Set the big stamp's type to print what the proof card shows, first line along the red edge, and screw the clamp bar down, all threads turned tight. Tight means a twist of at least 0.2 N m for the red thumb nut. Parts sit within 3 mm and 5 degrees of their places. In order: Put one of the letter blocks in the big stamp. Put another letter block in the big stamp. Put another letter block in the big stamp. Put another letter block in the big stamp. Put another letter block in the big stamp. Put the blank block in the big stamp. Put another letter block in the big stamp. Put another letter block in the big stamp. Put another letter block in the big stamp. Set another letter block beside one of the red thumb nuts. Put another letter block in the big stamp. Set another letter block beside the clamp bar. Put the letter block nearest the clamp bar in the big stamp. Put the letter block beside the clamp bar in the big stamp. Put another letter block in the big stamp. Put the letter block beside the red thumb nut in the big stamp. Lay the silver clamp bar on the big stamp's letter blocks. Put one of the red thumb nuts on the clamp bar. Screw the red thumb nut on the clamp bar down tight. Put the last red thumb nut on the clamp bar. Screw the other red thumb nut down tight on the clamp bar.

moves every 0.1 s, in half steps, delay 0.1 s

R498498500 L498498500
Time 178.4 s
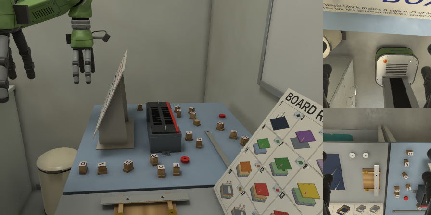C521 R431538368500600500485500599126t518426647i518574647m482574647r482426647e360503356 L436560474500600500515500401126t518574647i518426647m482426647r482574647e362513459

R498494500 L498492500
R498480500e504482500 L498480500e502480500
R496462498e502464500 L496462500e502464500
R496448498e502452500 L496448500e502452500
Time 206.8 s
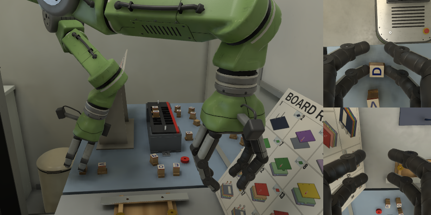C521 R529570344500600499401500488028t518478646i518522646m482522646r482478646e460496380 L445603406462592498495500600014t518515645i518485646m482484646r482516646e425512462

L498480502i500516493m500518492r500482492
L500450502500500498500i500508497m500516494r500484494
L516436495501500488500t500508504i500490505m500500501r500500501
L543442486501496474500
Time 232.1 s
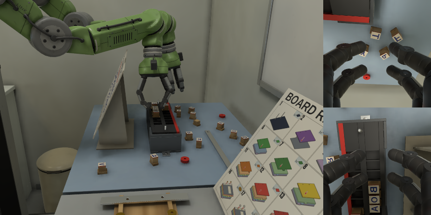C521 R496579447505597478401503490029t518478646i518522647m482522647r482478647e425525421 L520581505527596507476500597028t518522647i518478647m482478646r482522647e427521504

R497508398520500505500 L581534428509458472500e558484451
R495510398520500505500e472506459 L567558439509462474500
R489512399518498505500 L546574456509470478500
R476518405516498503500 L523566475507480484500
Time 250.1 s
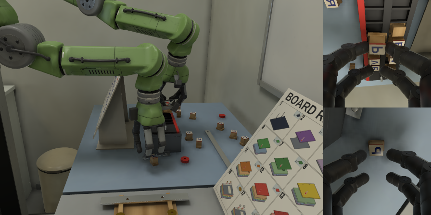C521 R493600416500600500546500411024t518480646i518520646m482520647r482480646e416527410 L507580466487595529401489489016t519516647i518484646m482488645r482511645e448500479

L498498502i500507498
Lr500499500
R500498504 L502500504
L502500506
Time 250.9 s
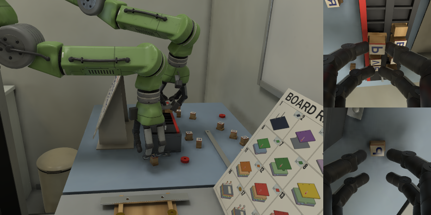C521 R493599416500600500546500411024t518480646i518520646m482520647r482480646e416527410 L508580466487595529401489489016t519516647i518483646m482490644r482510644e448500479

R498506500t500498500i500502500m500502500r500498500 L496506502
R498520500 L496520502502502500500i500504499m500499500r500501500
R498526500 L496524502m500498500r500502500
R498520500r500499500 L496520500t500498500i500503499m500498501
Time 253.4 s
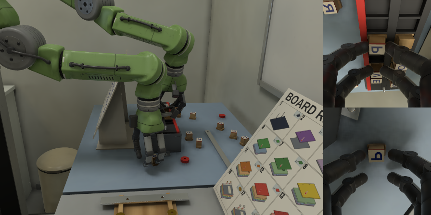C521 R493605416500600500546500411027t518478646i518522646m482522647r482478646e417528410 L507587466492595530401494490017t519516647i518483647m482487645r482512645e446504479

Rt500504500i500495500m500495500r500505500 Lt500501500i500499500m500500499r500499499
Rt500507498i500490497m500490497r500510497 Lt500502500i500498500r500501500
Rt500514495i500480492m500480492r500520492 Lt500503500i500497500m500497500r500503500
Rt500517492i500476488m500478489r500522489 Lt500505500i500495500m500493501r500508501
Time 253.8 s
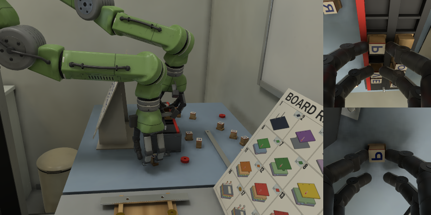C521 R493605416500600500546500411016t518484646i518516646m482512645r482488645e417528410 L507587466492595530401494490021t519518647i518481647m482488644r482511645e446504479

Rt500513494i500481491m500489494r500511494 Li500497500m500492502r500508501
Rt500511496i500484494m500494498r500506498 Lt500502500i500499500r500507502
Rt500509497i500487495m500497499r500503499 Lm500496501r500504501
Rt500508497i500488496m500498500r500502500
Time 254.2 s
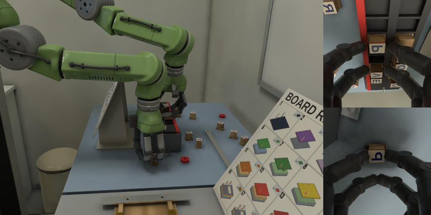C521 R493605416500600500546500411015t518485646i518515646m482506643r482494643e417528410 L507587466492595530401494490028t519522647i518478647m482480646r482520646e446504479

Rt500508498i500490497m500499500r500501500 Lm500498500r500502500
R498494502500506500500t500506498i500492498m500501501r500499501 L496496502r500501500
R498476502500520500500t500505498i500493498m500502501r500498501 L496488502
R500458500500540500500t500504498i500494498m500503501r500497501 L496478504
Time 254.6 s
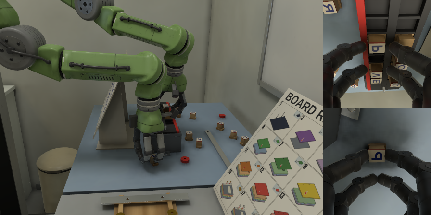C521 R493604416500600500543500410016t518484647i518516647m482507644r482493644e417528410 L507587466491595530401494490028t519522647i518478647m482478646r482522646e446504480

R502450494500570500500t500503499i500495498m500504501r500496501 L494460508
R504452490502596500500i500496499m500504501r500496501 L485452521
R510460492502610500500t500503499r500497501 L467462555500500498500
R516470501502612500500m500501501r500499501 L448482588502502496500
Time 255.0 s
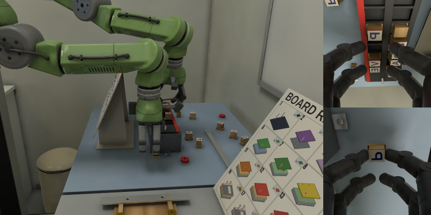C521 R494594415500600502489502401017t518484647i518516647m482511645r482489645e417527410 L505579469492595530401495490028t519522647i518478647m482478646r482522646e439507484

R517476517502612500500t500504499i500494498m500499500r500501500 L435496605502502496500
R515480531500612498500 L435500607502502496500
R510484535500610498500 L439504603502500496500
R511484533500610498500i500495498 L444504596502500498500
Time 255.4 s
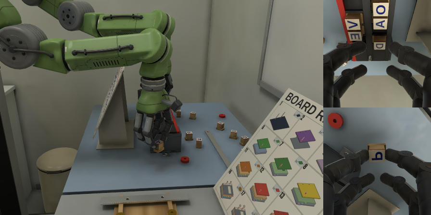C521 R497590418502600501421503439016t518484647i518516647m482511645r482489645e419527411 L493578489496595530400499492028t519522647i518478647m482478646r482522646e420516497

R509486532502612498500t500503499i500496499m500501500r500499500 L454504576502500498500
R511486533502612498500t500502499i500497499m500502500r500498500 L468502553
R509486530500612498500m500502501r500497501 L483502527
R511486533498612498500i500497499m500502501
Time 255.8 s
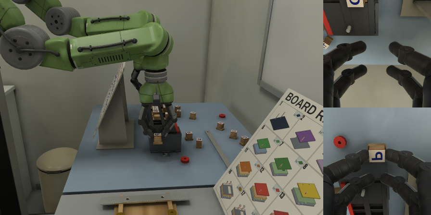C521 R500587425504600499401504514017t518484647i518517647m482512645r482488645e422528413 L485579503498595531400501492028t519522647i518478647m482478646r482522646e411519502

R509488532498614498500t500504499i500495498m500499500r500501500
R511486533500614498500t500505499i500493498m500497499r500503499
R509486532500612498500
R508486534498612498500i500494498
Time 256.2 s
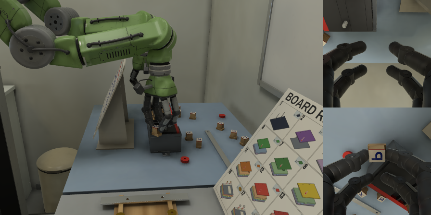C521 R502585432503600495442506581016t518484647i518516647m482511645r482488645e426528416 L485579504498595531400500492028t519522647i518478647m482478646r482522646e411519502

R508486534498612500500t500503499i500495499m500501500r500499500
R510486535498612500500i500496499
R510486535498612500500t500502499i500497499m500502501r500498501
R510486537498612502500m500502501r500498501
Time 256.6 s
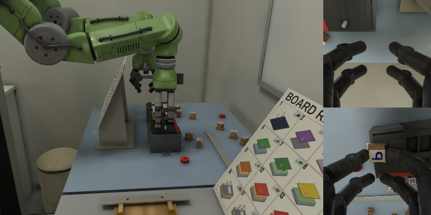C521 R504582439499600492519508598017t518484647i518517647m482511645r482488645e433526420 L485579504498595531400500492028t519522647i518478647m482478646r482522646e411519502

R510484539498612502500i500497499
R512484541498610502500t500502499m500502500
R514486541500606500500r500499500
R512490539500598500500i500498499
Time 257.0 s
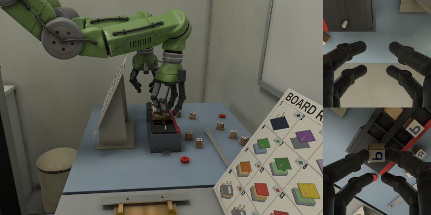C521 R507579447492599494583510555017t518484647i518517647m482513646r482487646e441523424 L485579504498595531400500492028t519522647i518478647m482478646r482522646e411519502

R507504528500572502500i500496499m500499500r500501500
R503516516500544500500t500504499i500493498m500497499r500503499
R500514504502520500500t500505498i500492497m500495498r500505498
Rm500496499
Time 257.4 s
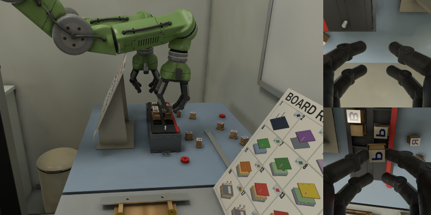C521 R509581452489599498599511512016t518484647i518516647m482512645r482488646e443522426 L485579504498595531400500492028t519522647i518478647m482478646r482522646e411519502

Ri500494498m500499500r500501500
Rt500504499
Ri500495499r500499501
Rm500501500r500499500
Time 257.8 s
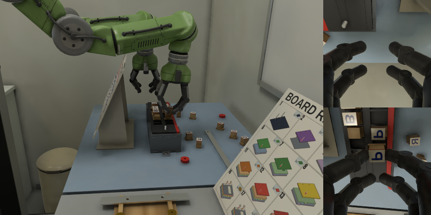C521 R509581452489599499599511512016t518484647i518516647m482510645r482490645e443522425 L485579504498595531400500492028t519522647i518478647m482478646r482522646e411519502

Rt500503499i500496499m500502501r500498501
R496500498m500502501 L500498498
Rt500502500i500497499m500502501r500498501
Rm500502500r500498500
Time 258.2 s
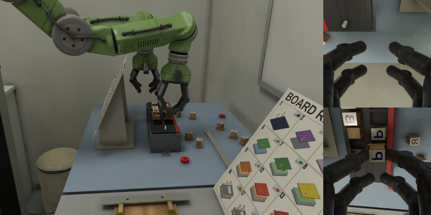C521 R509581452489599499599511512017t518484647i518517647m482512646r482488646e443522425 L485579504498595531400500492028t519522647i518478647m482478646r482522646e411519502

Rt500502499m500502500r500498500
Ri500498499 L498500500
R498506502498500500500
R500518502496502500500i500497499
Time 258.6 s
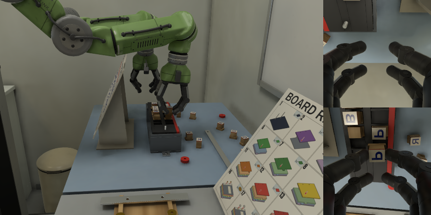C521 R509581452489599499599511512017t518484647i518517647m482514646r482486646e443522425 L485579504498595531400500492028t519522647i518478647m482478646r482522646e411519502

R500524502t500504499i500493498m500497499r500503499
R498520500t500505498i500491497m500495498r500505498
R498514500
R498508500i500493497
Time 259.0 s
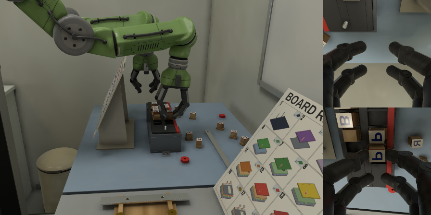C521 R509586452489599497599511511016t518484647i518516647m482511645r482489645e444522426 L485579504498595531400500492028t519522647i518478647m482478646r482522646e411519502

R500504500i500493498m500500501r500500501
R502502498t500504499i500494498r500499501
R500504498500500496500
R494506500500500490500
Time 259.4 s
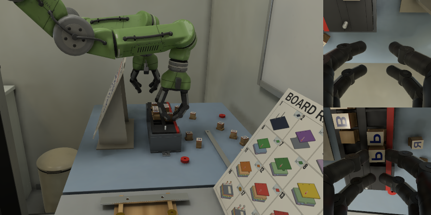C521 R509587452489599497599511511016t518484647i518516647m482510645r482490645e444522426 L485579504498595531400500492028t519522647i518478647m482478646r482522646e411519502

R492506500500500490500t500504499i500496499m500502500r500498500
Rt500503499
Ri500497499m500503501r500497501
Rt500502499
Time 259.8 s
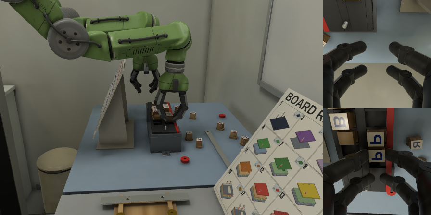C521 R509588452494600498599506511017t518484647i518517647m482512645r482488645e441524425 L485579504498595531400500492028t519522647i518478647m482478646r482522646e411519502

Ri500497499
Rt500501500i500498500r500500499
Rt500500501i500499500m500499499r500501499
Rt500499500i500501500m500500499r500500499
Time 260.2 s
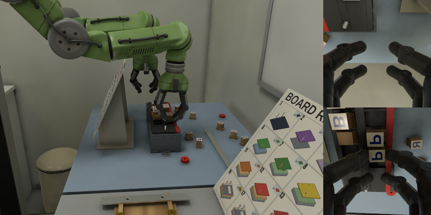C521 R509588452494600498599506511017t518484647i518517647m482513646r482487646e441524425 L485579504498595531400500492028t519522647i518478647m482478646r482522646e411519502

Rt500498499i500502499m500501499r500498500
Rt500498499i500503499m500503500r500497500
Rt500497500i500504500m500504501r500496501
Rt500496500m500507501r500494501
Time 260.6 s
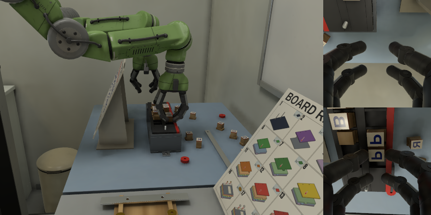C521 R509588452494600498599506511021t518482647i518519646m482513645r482486645e441524425 L485579504498595531400500492028t519522647i518478647m482478646r482522646e411519502

Rt500497500m500507501r500494501
Ri500501500r500495501
hold
hold
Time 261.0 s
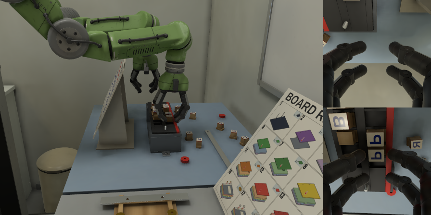C521 R509588452494600498599506511028t518478647i518522647m482521646r482479646e441524425 L485579504498595531400500492028t519522647i518478647m482478646r482522646e411519502

hold
R498492500
R498482500
R510466496500500498500
R526452493
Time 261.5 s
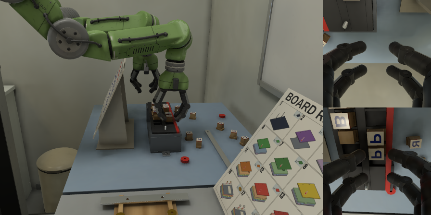C521 R509586452494600498599506511028t518478647i518522647m482521646r482479647e441524425 L485579504498595531400500492028t519522647i518478647m482478646r482522646e411519502

R559464485502500496500
R593490476502500492500
R601510475502500492500
R583512480502500494500
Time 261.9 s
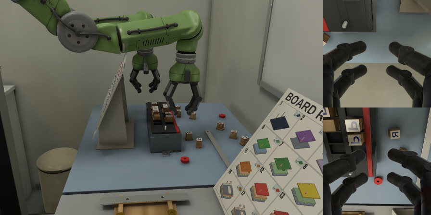C521 R523581449498600499599502511028t518478647i518522647m482521646r482479647e453515426 L485579504498595531400500492028t519522647i518478647m482478646r482522646e411519502

R549508486
R518502495500500496500
hold
hold
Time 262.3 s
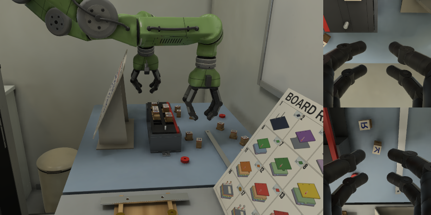C521 R533583446499600499599501511028t518478647i518522647m482521646r482479647e459511426 L486579504498595531400500492028t519522647i518478647m482478646r482522646e411519502

hold
B503500500
B511500500
B523500500
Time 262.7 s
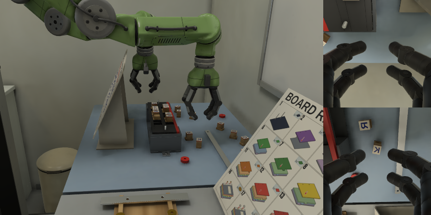C521 R533583447500600499599500511028t518478647i518522647m482521646r482479647e460511426 L486579504498595531400500492028t519522647i518478647m482478646r482522646e413519502

B534500500
B541500500
B546500500
B548500499
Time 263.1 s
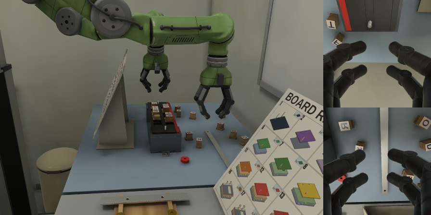C521 R548583448500600499599500511028t518478647i518522647m482521646r482479647e477511428 L500579505498595531400500492028t519522647i518478647m482478646r482522646e429519504

B545500499
B539501500
B531501500
B521500500
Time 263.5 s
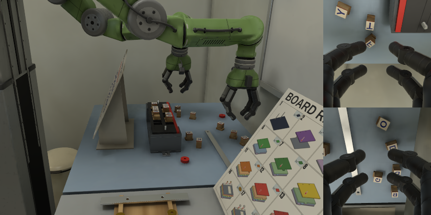C521 R566583450500600499599500511028t518478647i518522647m482521646r482479647e492512430 L519579508497595531400500492028t519522647i518478647m482478646r482522646e445519506

B510500500
hold
hold
hold
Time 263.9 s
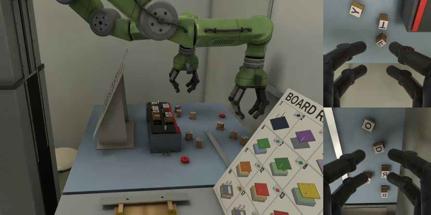C521 R570583451500600499599500511028t518478647i518522647m482521646r482479647e495512430 L522579508498595531400500492028t519522647i518478647m482478646r482522646e448519507

hold
hold
hold
hold
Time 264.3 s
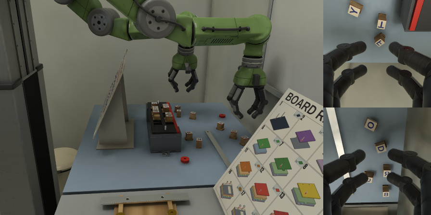C521 R569583451500600499599500511028t518478647i518522647m482521646r482479647e495511430 L522579508498595531400500492028t519522647i518478647m482478646r482522646e448519506

hold
hold
R494506498500476500500t500502499i500497499m500498499r500502499 L506512492486508499500
R494516496500448500500t500505499i500492498m500493498r500508498 L517528487468518499500
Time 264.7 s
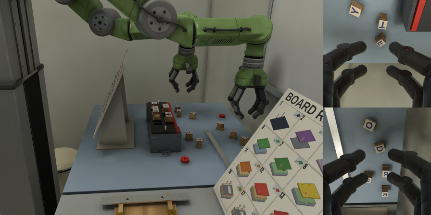C521 R569583451500600499599500512028t518478647i518522647m482521646r482479647e495511430 L522579508498595531400500492028t519522647i518478647m482478646r482522646e448519507

R494524494500422500500t500501500i500497500m500498500r500502500 L527540483450530502500
R494524494500406500500t500504499i500494498m500494499r500506498 L531546479436538503500
R492524496500396500500t500499501i500503501m500503501r500496501 L533550479432542507500
R492524496502394500500i500504501m500503501 L531552481434538509500
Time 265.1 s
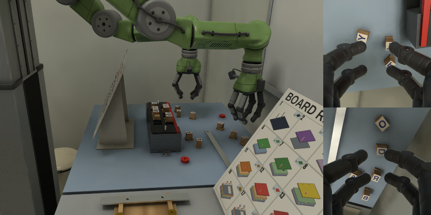C521 R569587450500600499582500558020t518481646i518517646m482517645r482483645e495512430 L527587504499600500401499511028t519522647i518478647m482478646r482522646e451520510

R490524494502392500500 L523546487450528510500
R492524494500392500500t500499500 L510538492470518507500
R492524494500394500500 L502520496
R492524496500402500500 L498506498496502500500
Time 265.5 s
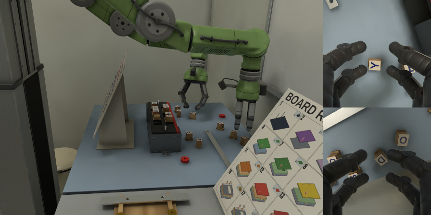C521 R568594449500600500509500600024t518480647i518520647m482520646r482480646e495512429 L532598500487593465406499533028t519522647i518478647m482478646r482522646e465519515

R492524496500424500500
R494524498500450500500
R498514498500476500500
R498504498500492500500
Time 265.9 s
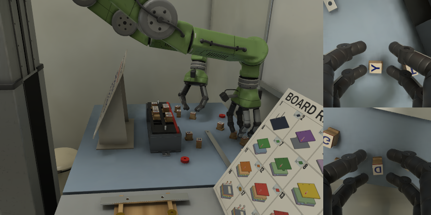C521 R567598448499600500463500593025t518480647i518520647m482520646r482479646e496511429 L532598500488593464406500533028t519522647i518478647m482478646r482522646e465519515

hold
R496498500
hold
hold
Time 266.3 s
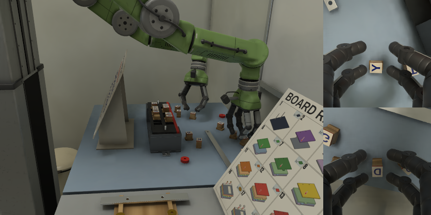C521 R567599448499600500460499592025t518480647i518520647m482520646r482479646e497510429 L532598500488593464406500533028t519522647i518478647m482478646r482522646e465519515

L496498500
R496496500
hold
L498496498
